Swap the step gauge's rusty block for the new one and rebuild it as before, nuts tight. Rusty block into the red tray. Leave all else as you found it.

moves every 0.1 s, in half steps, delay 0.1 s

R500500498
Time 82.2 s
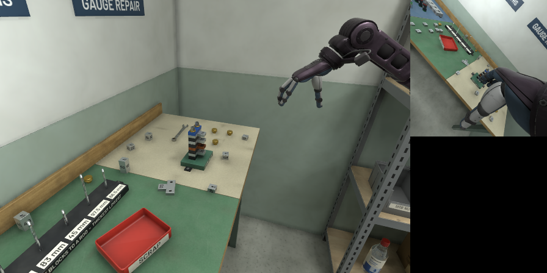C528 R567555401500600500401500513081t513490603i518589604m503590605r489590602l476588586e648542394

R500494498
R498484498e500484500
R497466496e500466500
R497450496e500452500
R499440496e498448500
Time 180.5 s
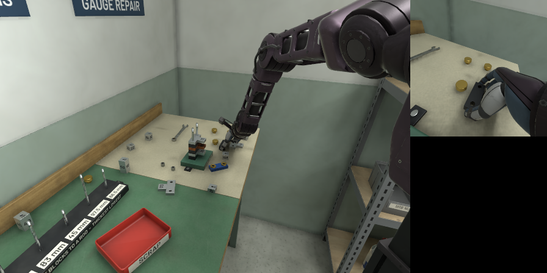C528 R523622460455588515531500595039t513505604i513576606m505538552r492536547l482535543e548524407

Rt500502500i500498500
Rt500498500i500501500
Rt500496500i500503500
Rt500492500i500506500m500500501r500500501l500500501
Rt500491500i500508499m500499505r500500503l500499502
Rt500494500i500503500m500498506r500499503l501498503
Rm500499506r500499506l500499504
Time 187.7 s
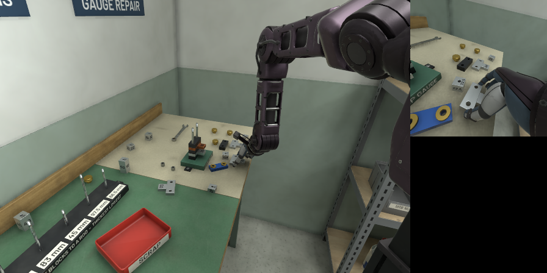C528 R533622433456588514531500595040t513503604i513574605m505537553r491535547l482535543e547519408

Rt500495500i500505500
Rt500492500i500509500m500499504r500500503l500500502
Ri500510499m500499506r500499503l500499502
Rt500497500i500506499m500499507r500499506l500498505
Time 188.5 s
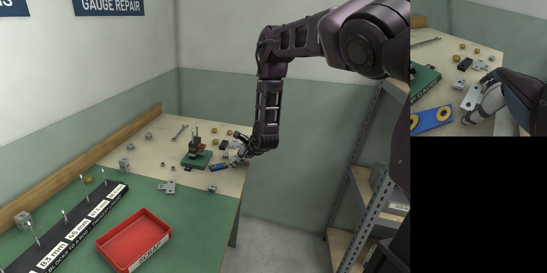C528 R533620433456588514531500595052t513495604i513584605m505536561r491534554l482533547e545516408

R461430494
R434428493l500500501
R414428492l500500501
R403432490l500500501
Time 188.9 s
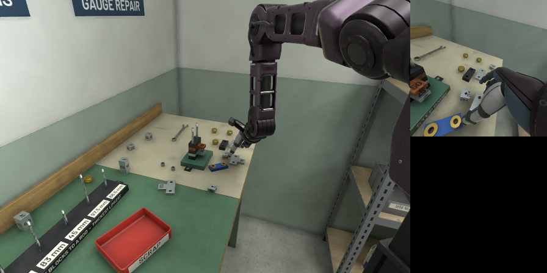C528 R525607433456588514531500595052t513495604i513583605m505536562r491534555l482533548e538502406

R397436493l500500501
R392456499
R394478507
R413510512
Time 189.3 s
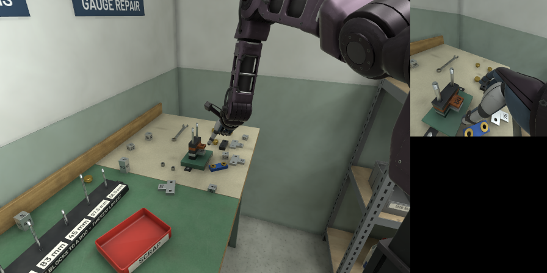C528 R505597432456589514531500595052t513495604i513583605m505536562r491534555l482533549e533496404

R437530514
R467540509
R488538504
R502524498
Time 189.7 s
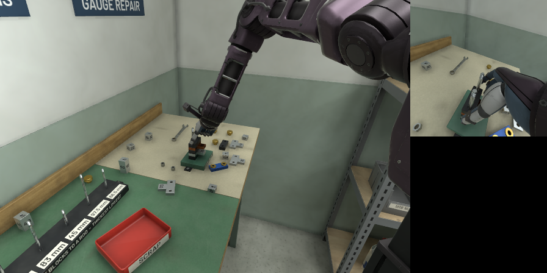C528 R494602435456589514531500595052t513495604i513583605m505536562r491534555l482533549e537506406

hold
hold
R500498498
hold
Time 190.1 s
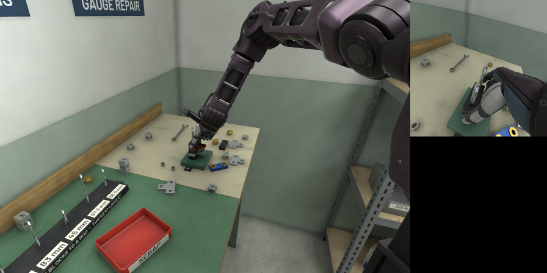C528 R494605434456589514531500595052t513495604i513583605m505536562r491534555l482533549e538508406

Rt500506500i500493500
hold
Ri500494500
Rt500505500i500494500
Rt500505500i500493500
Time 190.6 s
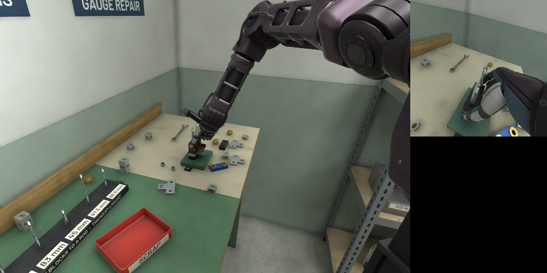C528 R494605435456588514531500595042t513502604i513575605m505536562r491534555l482533549e538508406

Rt500505500i500498500
Ri500495500
Rt500510500i501489500m500500498r500500498l501500499
Rt500515500i501483500m500500497l501500498
Rt500516500r500500497
R500492498t501517500i501483499m500500497l500500498
R500482498m500500497r500500498l500500498
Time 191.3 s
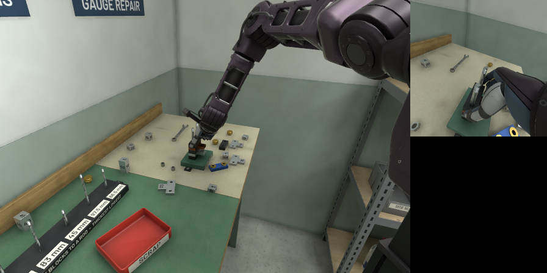C528 R494605435456588514531500595039t512504605i512573605m505536559r492534553l482533548e538508406

R500464498t501517499r500500498
R499444496m500500497r500500498l501501498
R499428496
R500420498m500500498r500500498l500501498
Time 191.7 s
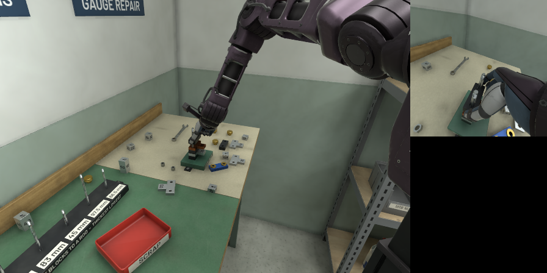C528 R494598435456588514531500595038t512504605i512573605m505536556r492534551l482534545e532497403

R502422498e459414462
R503426495m500501498r500501498l500500498e461424458
R514450488e466444463
R532480474e478474477
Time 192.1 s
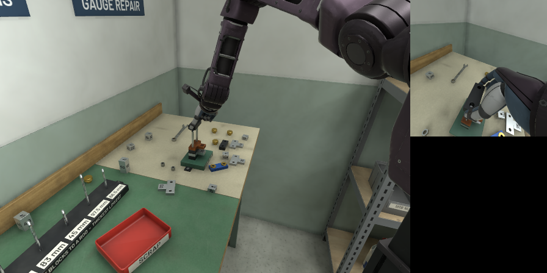C528 R494585434455588514531500595038t512504605i512573605m505537554r492534549l482534544e526484398

R558514458m500501499r500501499l500501500e498506500
R576538445
R587552437
R590558432e539570540
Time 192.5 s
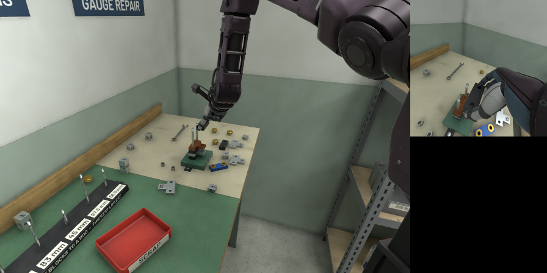C528 R503586428456589514531500595039t512504605i512573605m505538553r492535548l482535543e525483396

R587564435
R581574438
R567588451500500502500
R551600463
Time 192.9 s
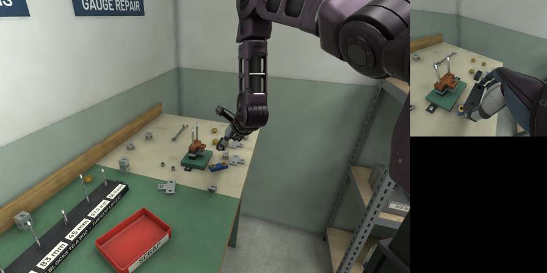C528 R521600415456588514531500595039t512504605i512573605m505538553r492536548l482535543e536503406

R531602477
R514590488e559598502
R503566493e536568496
R499538496e513540494
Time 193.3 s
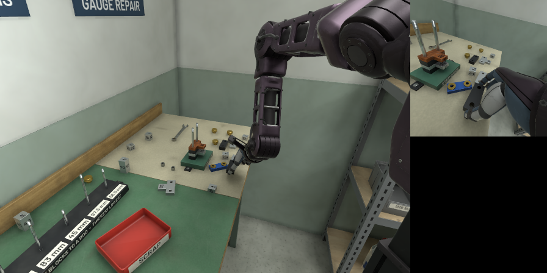C528 R527618411455588515531500595039t512504605i512573605m505538553r492536548l482535543e548523407

R500518498e508518497
hold
hold
hold
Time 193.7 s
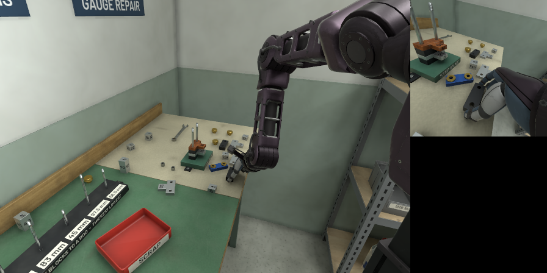C528 R526622411455588515531500595039t512504605i512573605m505538553r492536548l482535543e549525407

R500500498t501508500i501491500
Rt500501500i499500500
Rt500498500i500502500
Rt500496500i500504500
Rt500492500i500509500m500499502r500500501l500500501
Rm500500505l500499503
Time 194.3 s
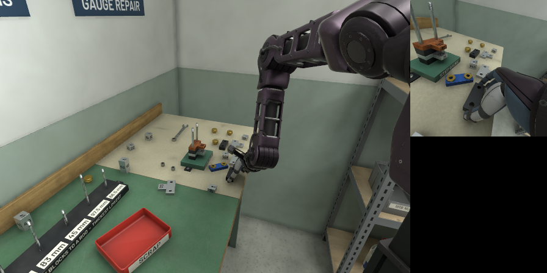C528 R527622411455588515531500595044t513500604i512576605m505538553r492536548l482535543e549525407

Rt500497500i500505500m500500505r500499505
Rm500500505r500499504l500498504
R498486498m500500504l500499503
R498464498m500499504r500500502l500500502
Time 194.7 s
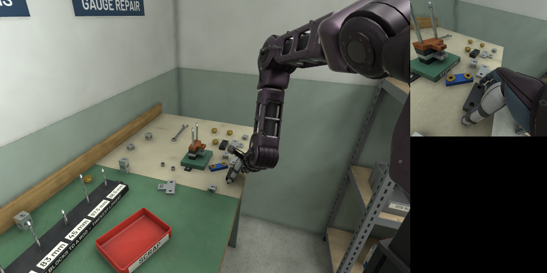C528 R526622411455588515531500595052t513496605i512583605m505538558r492534552l482533547e549525407

R486444512m500499503l500500501
R463434532r500500502l501500501
R440432554
R426432567l500500501
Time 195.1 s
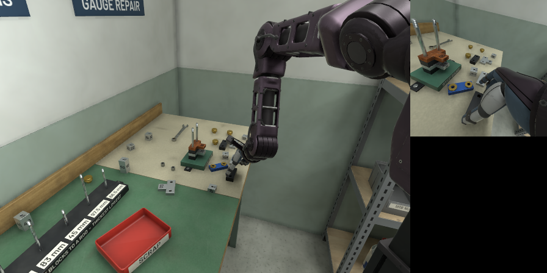C528 R524614414455588514531500595051t512496605i512583605m505537562r492534554l482533549e544516407

R417438572r500499501l500500501
R408448572
R409472562
R412500547
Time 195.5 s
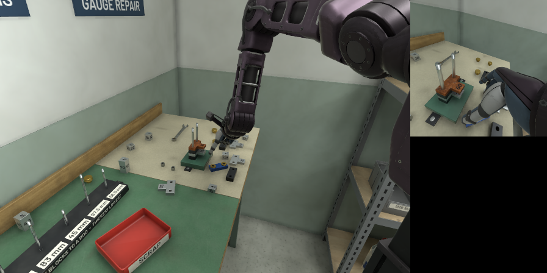C528 R507602429455588514531500595051t512496605i512583605m505536562r492534555l482533550e536500405

R434524527
R463538512
R488534502
hold
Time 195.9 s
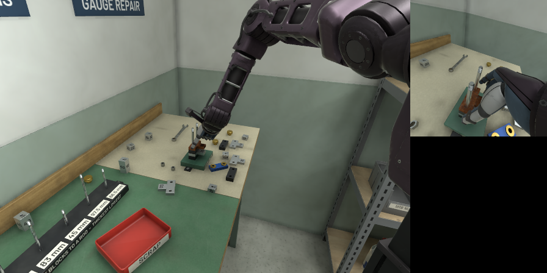C528 R495606434455588514531500595051t512496605i512583605m505536562r492534555l482533550e540511407

R502504498
hold
hold
hold
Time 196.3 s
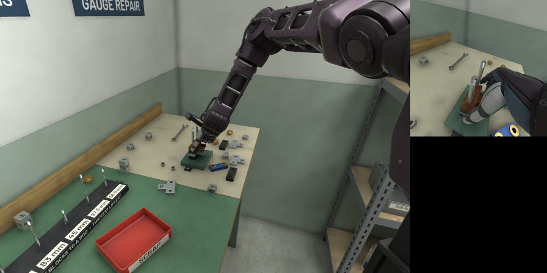C528 R496608434455588515531500595051t512496605i512583605m505536562r492534555l482533550e540512407

hold
R501500496
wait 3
Rt500505500i500496500
hold
Ri500496500
Rt500504500i500497500
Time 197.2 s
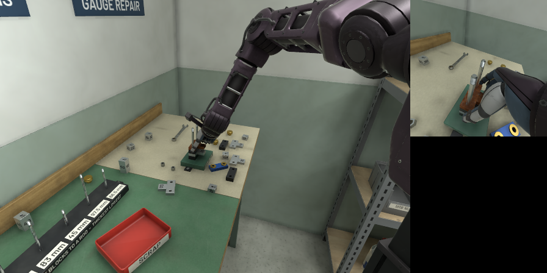C528 R496608434455588515531500595043t513502605i512578606m505536562r492534555l482533550e540512407

Rt500504500i500496500
Rt500504500
Rt500504500i500497500
Rt500501500i500499500
Rt501507500i501493500m500500499r500500499l500500499
Rt501513500i501487500m500500497r500500497l500500498
Rt501515500i501485500l501500498
R500490498t501516499i501484499m500500497l501500498
R500480498m500500497r500500498l501501498
R500462498r500500498l500500498
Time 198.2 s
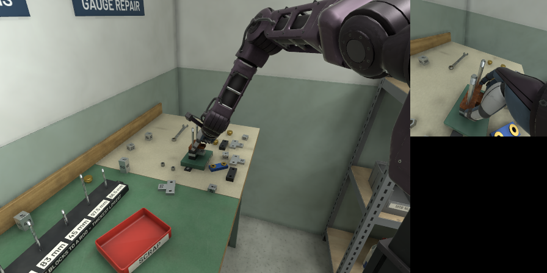C528 R496607434455588514531500595038t513505605i513574605m505537559r492534553l482533548e540511407

R500446498t501516499m500500497r500500498l500500498
R502430498
R502424498m500500498r500500498l500500498
R502420498m500500498r500500498e454408465
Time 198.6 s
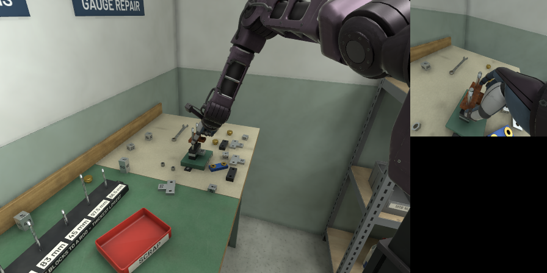C528 R496599434455588514531500595038t513505604i512574605m505537556r492533550l482533545e535500405

R500422498e448414456
R500432498e450428454
R500446498m500501499r500501499l500501499e465442461
R502468498e480470477
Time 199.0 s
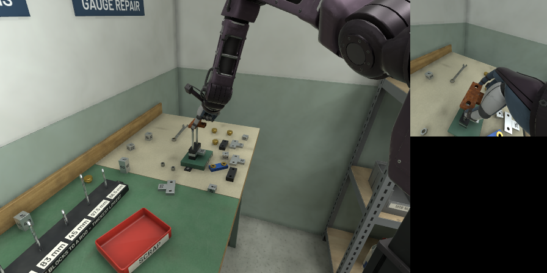C528 R496584434455588515531500595038t513505605i513574605m505537554r492533549l482533544e525481396

hold
hold
Rr499501499l500501499
hold
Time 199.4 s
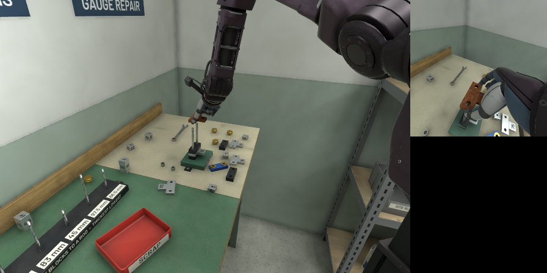C528 R496581434455588514531500595039t513505605i513574605m505538553r492534548l482534543e524480395

B500500502
B498499509
B496498518
B494497529
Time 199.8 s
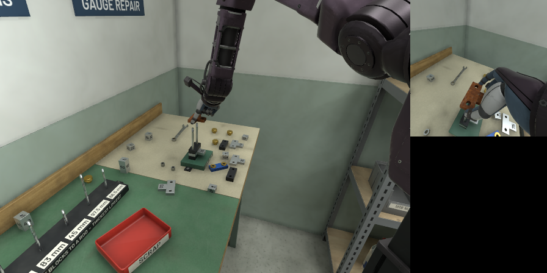C528 R495581433455588514530500595039t513505605i513574605m505538553r491535547l482535542e523480394

B493496539
B491494548
B489493556
B488493563
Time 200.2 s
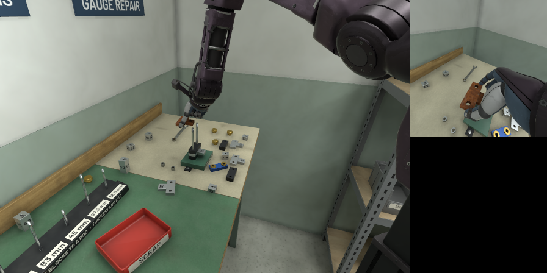C528 R481581424453588509518500598039t513505605i513574605m505538553r491535547l482535542e513480387

B487492570
B486491575
B485490580
B485490583
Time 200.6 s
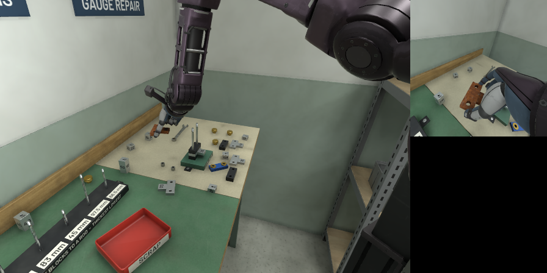C528 R462581404453588499498500600039t513505605i513574605m505538553r491535547l482535542e500480374

B484490586
B484490586
B484490586
B484490583
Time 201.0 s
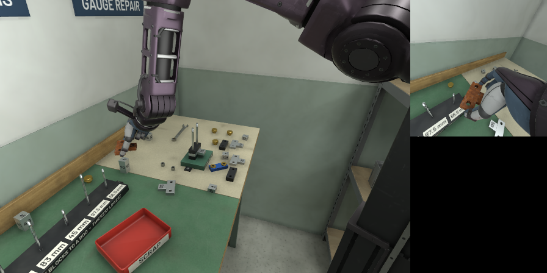C528 R447581380454588489477500597039t513505605i513574605m505538553r491535547l482535542e492480361

B485491580
B486491576
B487492572
B487492565
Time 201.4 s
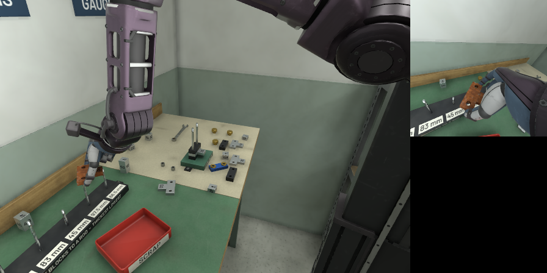C528 R436581348458588478453500588039t513505605i513574605m505538553r491535547l482535542e483480339

B489494557
B491494549
B493496540
B494497530
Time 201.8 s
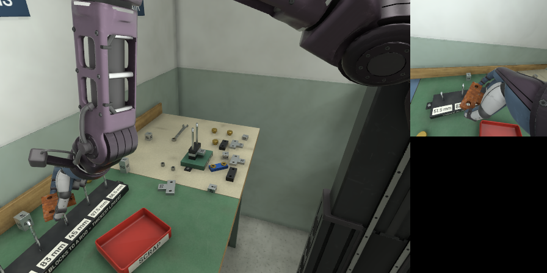C528 R433581327462588471439500580039t513505605i513574605m505538553r491535547l482535542e482480326

B496498520
B498499510
hold
hold
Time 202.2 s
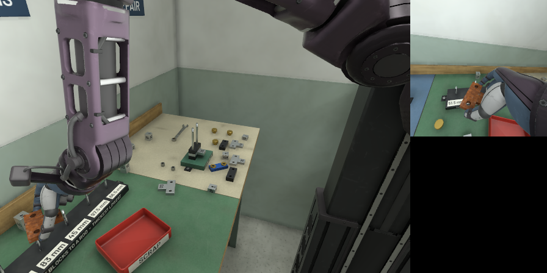C528 R433581320464588469435500576039t513505605i513574605m505538553r491535547l482535542e482480323

R513504508500508498500
R525514518502516498500
R542524532503526495500
R551530538503532493500e492524501
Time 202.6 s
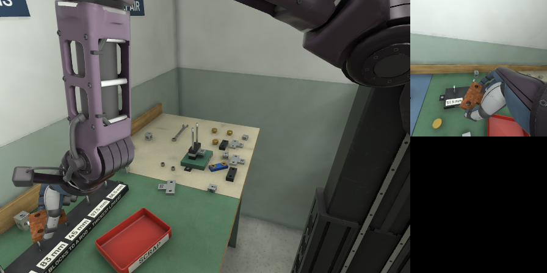C528 R436583322463589472441500580039t513505605i513574605m505538553r491535547l482535542e481481322

R555534542503538491500e491528510
R558536543503540491500
R556536545505540491500
R556536545505538491500
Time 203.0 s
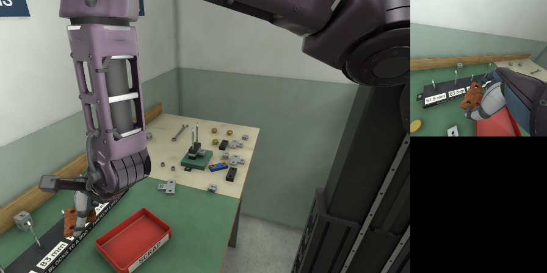C528 R446590331462591483462501592039t513505605i513574605m505538553r491535547l482535542e480486324

R558540543503538491500
R555544542503538493500e491546534
R551556540503534493500e492562552
R542566536503528493500e498578573
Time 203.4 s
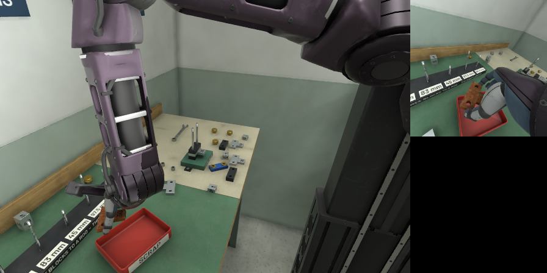C528 R456598339464593494486501599039t513505605i513574605m505538553r491535547l482535542e478494329

R528564524501518496500e504580574
R513552508e506570562
R504528499e506542536
R503510495500500500500
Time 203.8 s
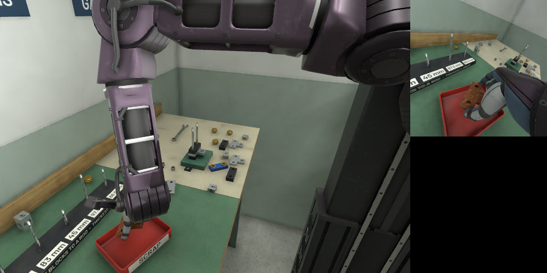C528 R460609344466594499496500600039t513505605i513574605m505538553r491535547l482535542e479507341

hold
hold
hold
hold
